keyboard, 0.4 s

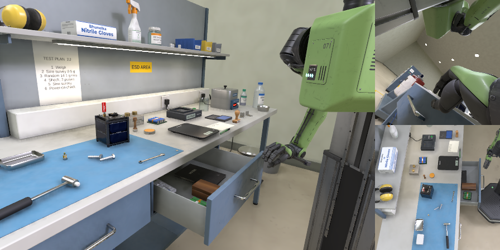R 356 385 873, -75 48 -46, -33 -87 -37, 15, tips 15 32 124, 21 62 125, 4 62 125, -12 63 121. Camera 532, 1 26 96, 100 -4 0

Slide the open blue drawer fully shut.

> d5 f75 i7 e10 l7
